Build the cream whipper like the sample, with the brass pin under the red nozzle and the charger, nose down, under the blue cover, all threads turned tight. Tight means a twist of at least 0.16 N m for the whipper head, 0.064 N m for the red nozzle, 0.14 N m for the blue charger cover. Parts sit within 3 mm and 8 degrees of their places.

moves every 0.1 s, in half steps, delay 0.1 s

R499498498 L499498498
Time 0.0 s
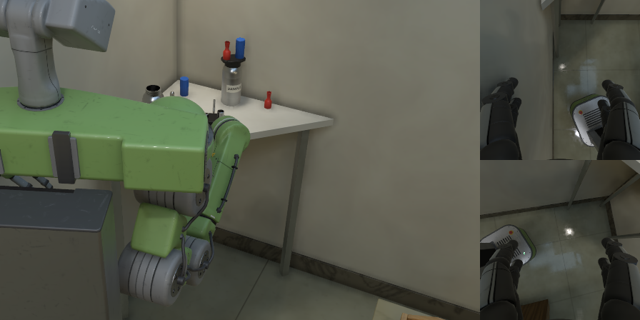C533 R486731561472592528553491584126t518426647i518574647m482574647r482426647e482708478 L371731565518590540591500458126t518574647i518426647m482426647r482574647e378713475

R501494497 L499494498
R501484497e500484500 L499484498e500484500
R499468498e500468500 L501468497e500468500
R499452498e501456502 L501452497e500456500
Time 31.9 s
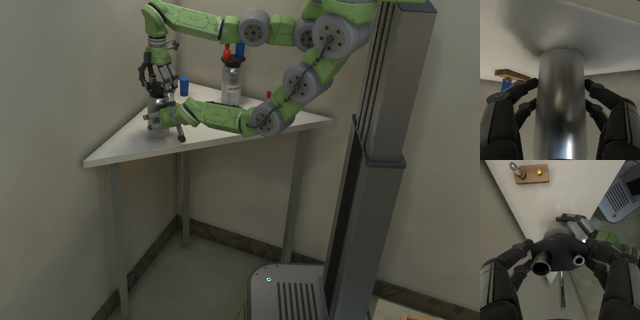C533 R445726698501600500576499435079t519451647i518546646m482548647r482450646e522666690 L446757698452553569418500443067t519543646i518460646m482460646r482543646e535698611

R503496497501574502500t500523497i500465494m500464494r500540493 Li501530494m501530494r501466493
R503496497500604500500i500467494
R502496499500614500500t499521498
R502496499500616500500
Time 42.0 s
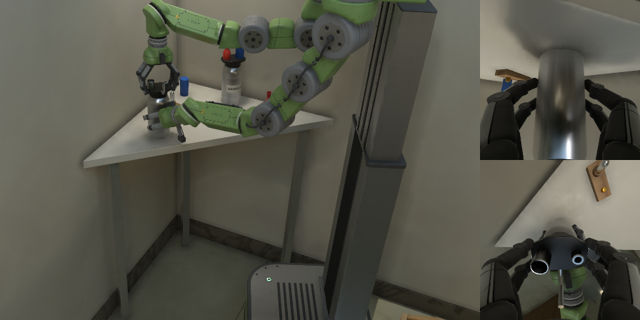C533 R445726698499600499595501532078t520452647i518546646m482546647r482452647e522672690 L446757698452554569418500443067t518543646i518460647m482460647r482543647e535698611

R503498497501614497500
R503498497499616498500
R503498497499616498500
R503496497499614498500
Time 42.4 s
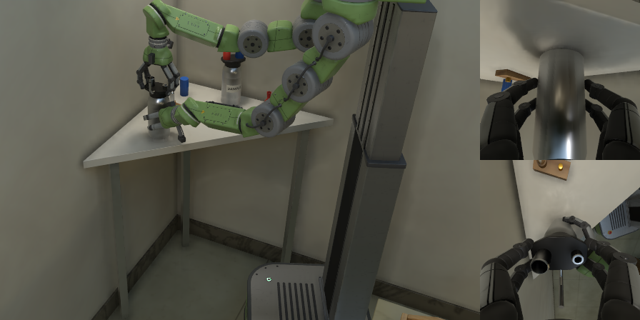C533 R445726698499600500588501453078t520452647i518546646m482546647r482452647e522676690 L446757698452554569418500443067t518543646i518460647m482460647r482543647e535698611

R503496497499614498500
R503496497499614498500
R503496497499614498500
R503496497497614499500
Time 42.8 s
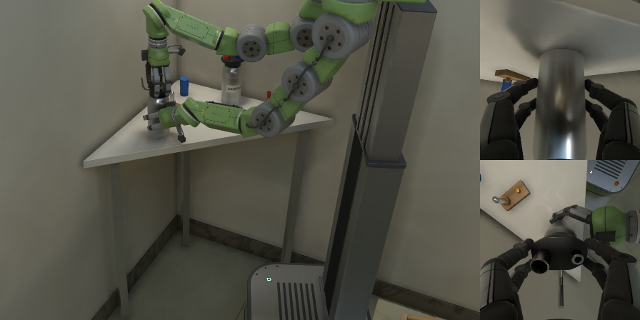C533 R445726698499600501526501403077t520452647i518546646m482546647r482452647e521679690 L446757698452554569418500443067t518543646i518460647m482460647r482543647e535698611

R504498498498614501500e490506502
R504498498498612501500
R503496497497600499500
R503498497497586499500
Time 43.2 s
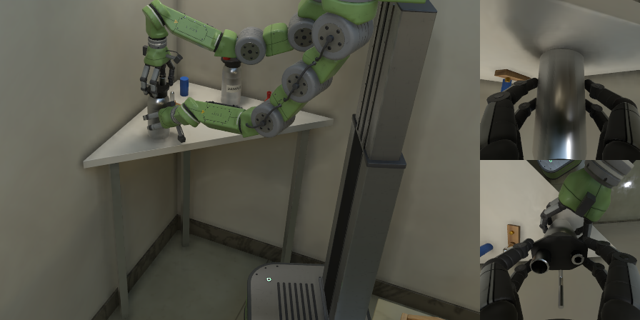C533 R445726698500600501448501415077t520452647i518546646m482546647r482452647e520681690 L446757698452554569418500443067t518543646i518460647m482460647r482543647e535698611

R501498497498572501500
R504498498500562500500t498526497i501460491m501460491r501544491
R503496497498554501500i501460491m501460491r501544491
R503496497498544501500i501460491m501460490r501544490
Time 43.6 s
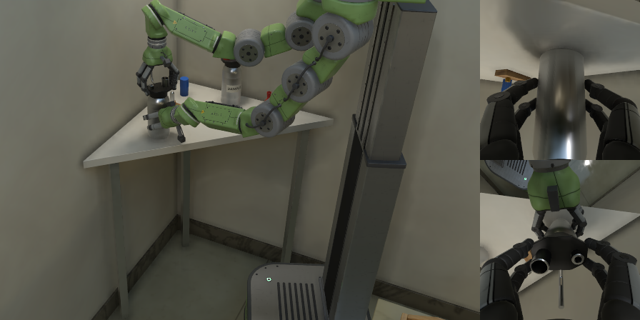C533 R445726698501600501411501454078t519452647i518546646m482546647r482452647e519683690 L446757698452554569418500443067t518543646i518460647m482460647r482543647e535698611

R504496498498528501500i501460491m501460491r501543491
Ri501460491m501460491r501543491
Ri501460491m501460491r501543491
Ri501460491m501460491r501543491
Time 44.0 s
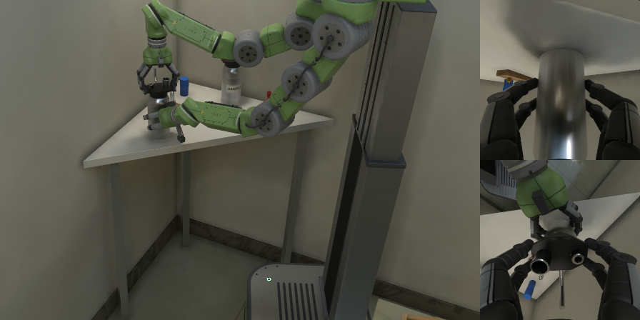C533 R445726698501600500404501472078t518452647i518546646m482546647r482451647e519683690 L446757698453554570417500444067t518543646i518460647m482460646r482543647e535698611

Rt500519499i501469495m501469495r501533495
R503498497501496502500t500507500i500489500m500489500r500512500
R501498497501490502500t500499500i500501500m500501500r500499500
R503498497500492500500t500499500i500501500m500501500
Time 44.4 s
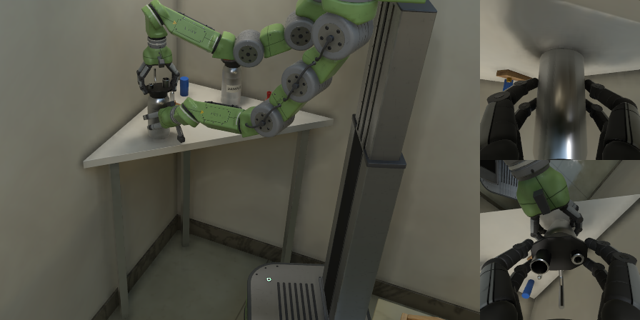C533 R445726698501600501405501469079t519451647i518547647m482546647r482450646e519684690 L446757698453554570417500444067t518543646i518460647m482460647r482543647e535698611

R504498498t500499500i500502500m500501500r500499500
Rt500498500i500502500m500502500r500499500
Rt500495500i500506500m500506500r500495500
Rt499493500i500509500m500509500r500493500
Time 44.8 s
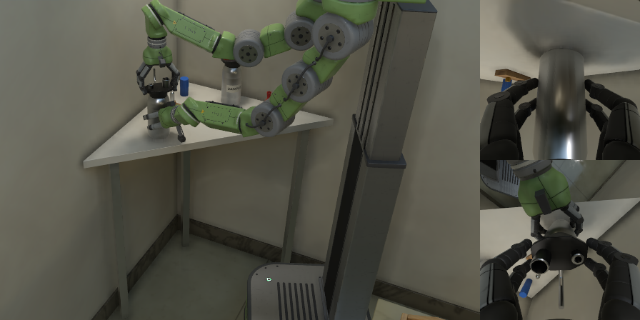C533 R445726698501600501406501467087t519447647i518550647m482550647r482447646e519683690 L446757698452554569418500443067t518543646i518460647m482460647r482543647e535698611

Rt499496500i500507500m500507500r500495500
Rt500499500i500503500m500503500r500499500
Rt500505500i500499500
R503484497t500511500i500493500m500493500r500507500
R504464498t500513500i500488500m500489500r500512500
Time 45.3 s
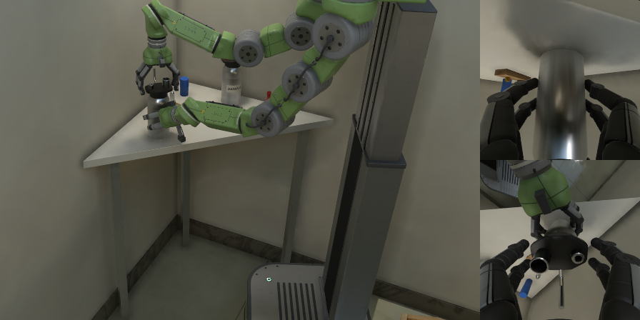C533 R445726698501600500406501467096t518445647i518556647m482556647r482443646e519683690 L446757698452553569418500443067t518543646i518460647m482460647r482543647e535698611

R508442503501492502500t500505500i500488500m500489500r500512500
R514428513502482506500t500492500i500488500m500489500r500512500e509458505 Le500500500
R532440534507458512500i500488500m500488500r500512500e540464507 Le500500500
R551466559514430518500i500488500m500488500r500512500e570496511
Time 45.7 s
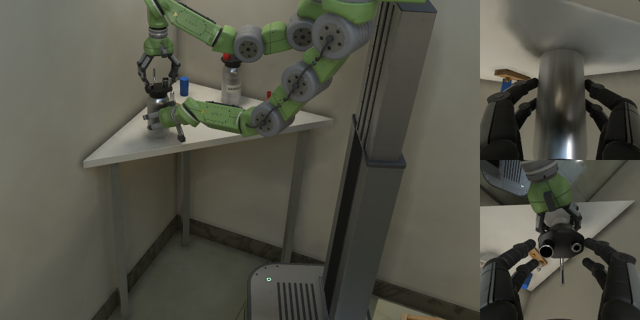C533 R446716700499600501408499461075t518452647i518544647m482545647r482456646e520678690 L446757698452553569418500443067t518543646i518460647m482460647r482543647e535698611

R558492571520410517500i500488500m500488500r500512500e583522510
R556508570527404512500i500488500m500488500r500512500e577530507
R544526562533400506500i500488500m500488500r500512500e564528501
R530542550538400497500i500489500m500488500r500512500
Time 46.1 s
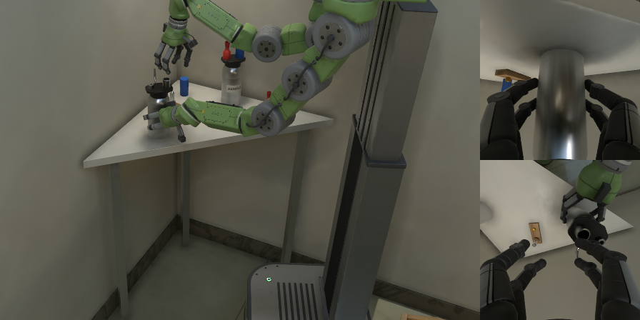C533 R456713713484598509444499417068t518445647i518530647m482531647r482470647e536680692 L446757698452553569418500443067t518543646i518460647m482460647r482543647e535698611

R517556540540400487500t500513499i500493498m500493498r500506498
R511566532542402480500t500505500i500499500m500499500r500499500
R506572525544402475500t500509500i500498500m500498500r500502500
R503576523544404470500t500509500r500502501
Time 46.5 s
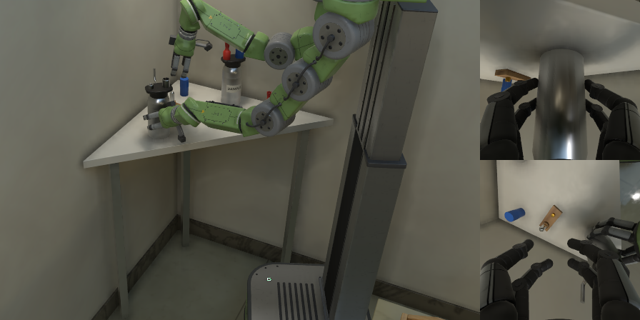C533 R460726724480595524521528406052t518452647i518520646m482521646r482478646e546686690 L446757698452553569418500443067t518543646i518460647m482460647r482543647e535698611

R502576521542406467500t500512499
R503574518542406465500t500512500
R505566517544406466500t500512500
R509560516547408467500t500512500
